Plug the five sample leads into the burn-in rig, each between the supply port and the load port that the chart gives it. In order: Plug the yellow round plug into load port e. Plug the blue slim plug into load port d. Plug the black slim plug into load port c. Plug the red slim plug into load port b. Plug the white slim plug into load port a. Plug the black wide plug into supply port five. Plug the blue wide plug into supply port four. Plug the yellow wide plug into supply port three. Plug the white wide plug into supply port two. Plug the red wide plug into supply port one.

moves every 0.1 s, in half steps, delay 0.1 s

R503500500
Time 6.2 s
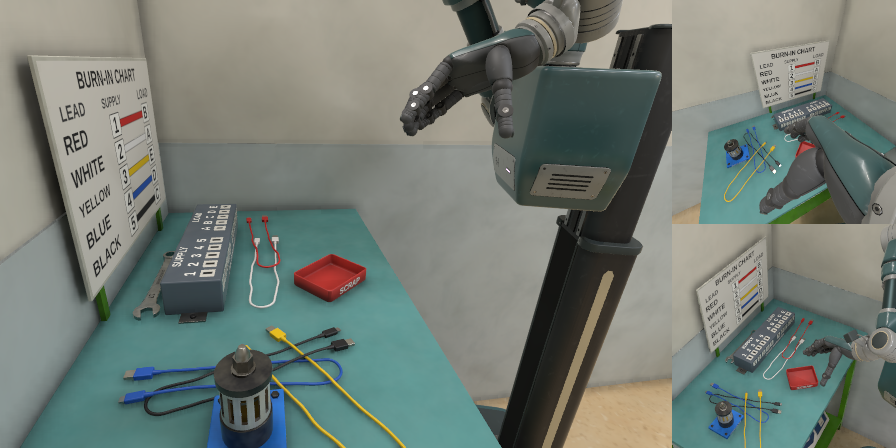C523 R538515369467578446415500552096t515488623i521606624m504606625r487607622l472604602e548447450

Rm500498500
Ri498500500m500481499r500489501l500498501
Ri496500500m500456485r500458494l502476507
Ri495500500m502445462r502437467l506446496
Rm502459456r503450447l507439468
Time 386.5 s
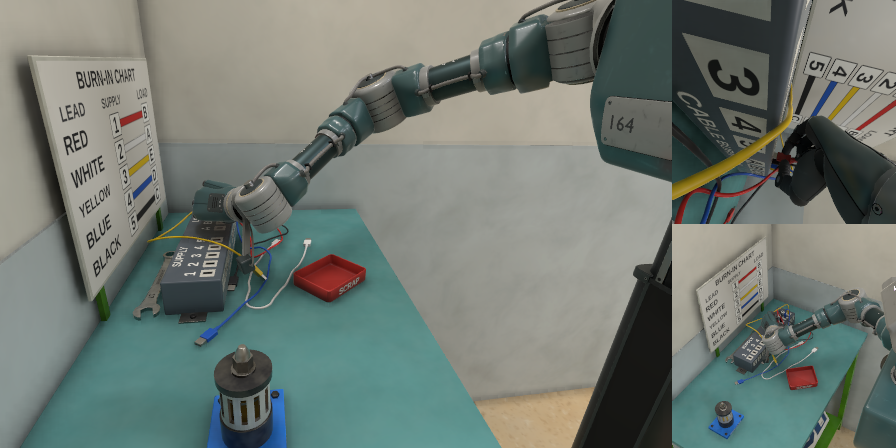C523 R446574438492542591401488497001t515535606i518556609m507545563r490544555l478542551e525515446

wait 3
R505506497t505519489i504482488
R505508497t505520488i504481487
R505508497
R505510497
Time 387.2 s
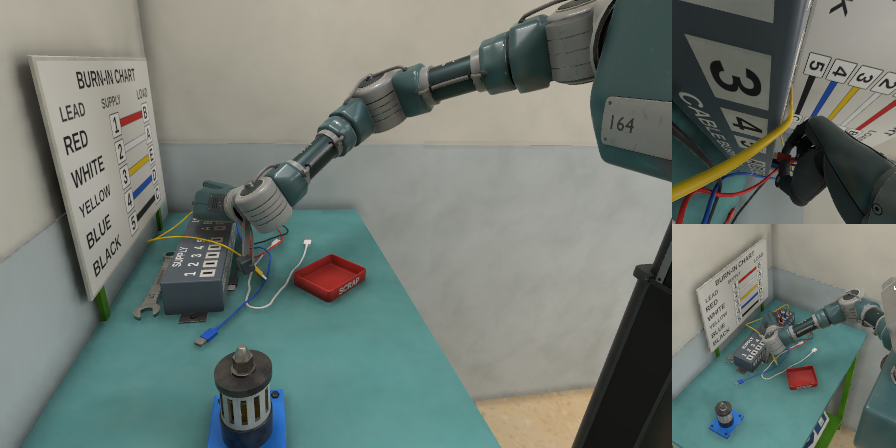C523 R446574438492541591401488497000t515535606i519556609m507545563r490544555l478542551e525516446

hold
R507512498
hold
hold
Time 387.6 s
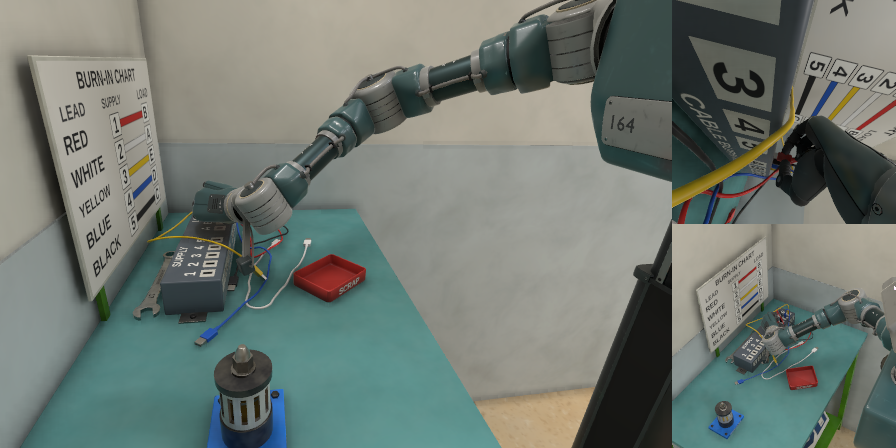C523 R446574438492541591401487497000t514536606i519557609m507545563r490544555l478542551e525516446

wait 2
R507512498
R507514498
hold
R507514498
hold
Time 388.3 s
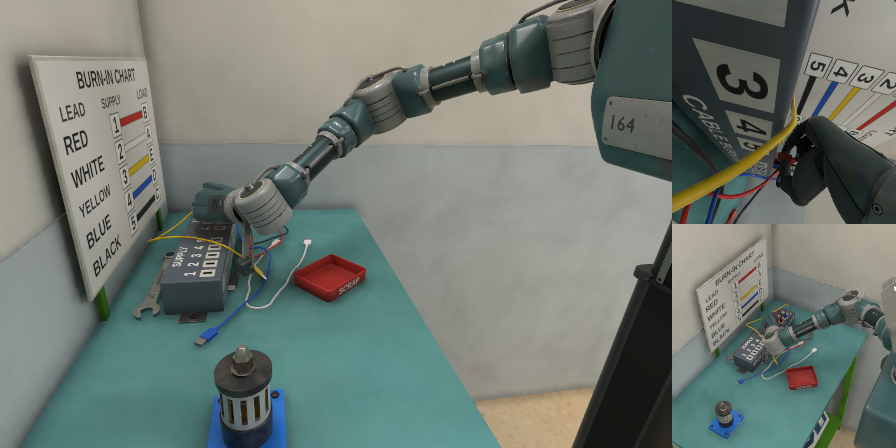C523 R446575438492542591401487497000t514536606i519557609m507545563r490544555l478542551e525516446

R508514496
hold
hold
R507514498
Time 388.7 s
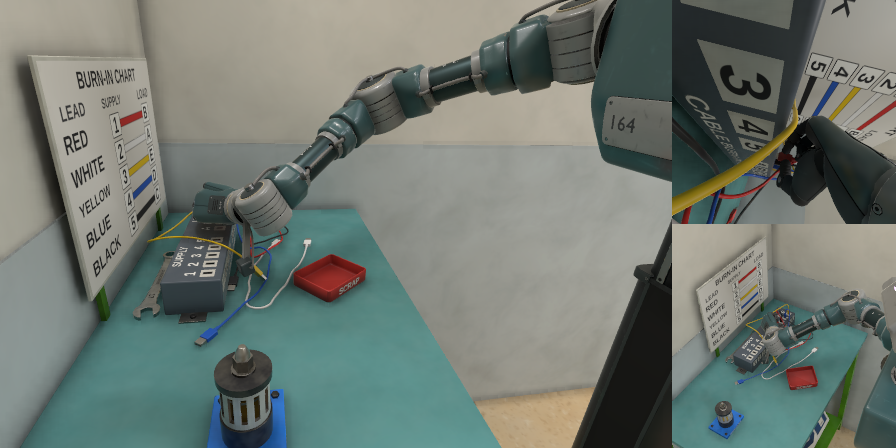C523 R446575438492542591401487497000t514536606i519557609m507545563r490544555l478542551e525516446

R507516498t508521487i505479485
hold
R508516499
R507518498
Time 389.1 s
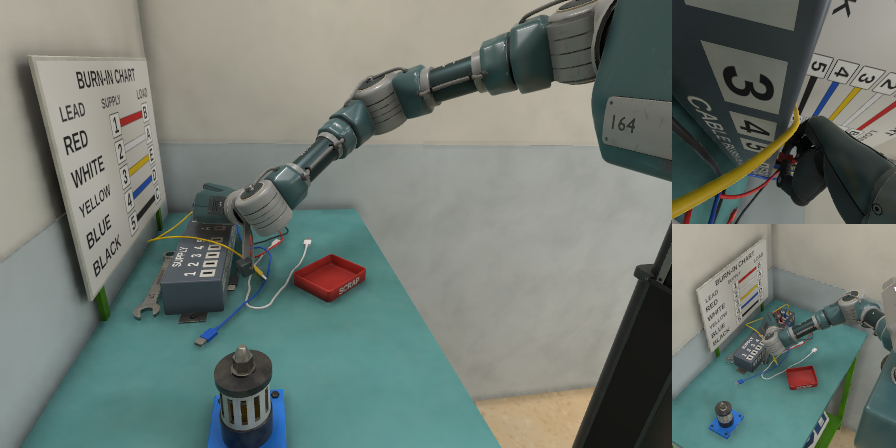C523 R446575438492542591401487497000t514536606i518556609m507545563r490544555l478542551e525516446

hold
hold
R507514498
hold
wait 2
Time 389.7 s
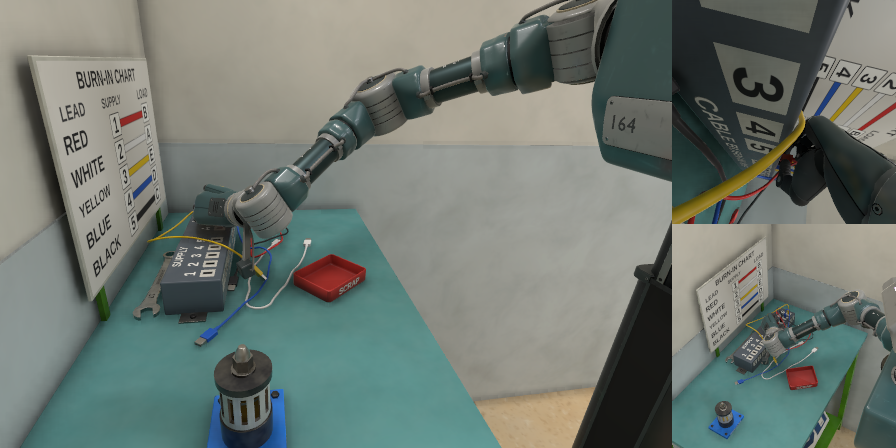C523 R446576438492542591401487497000t514536606i518556608m507545563r490544555l478542551e525517446

R507506498t504512494i502488493
R507498498t501500500i500499500
R505498497t499499500i498500500
R505498494t499498500i495501499
R506494492t500498500i499501499
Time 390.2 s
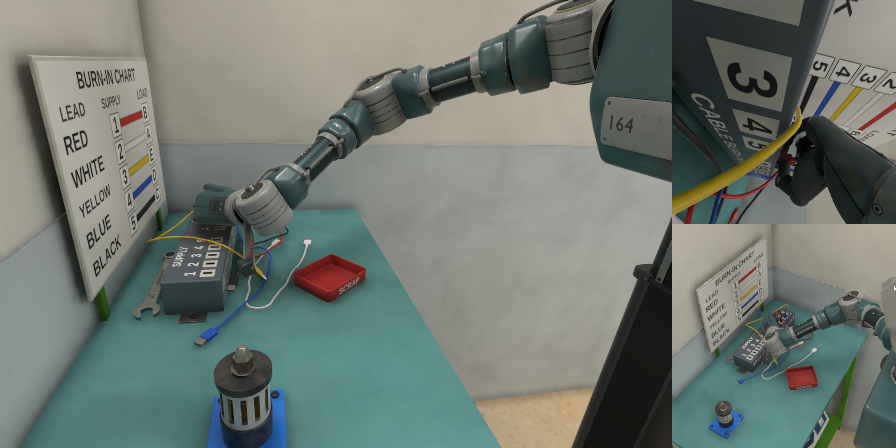C523 R446576438492542590401488497002t515535606i520558610m507545563r490544555l478542551e525516446

R507488488t500497500i499502499
R508484478t500492501i498509498m500499504r500498504l500499503
R510482466t502494500m500498507r500499504
R511476452m500498507r500498506l501498506
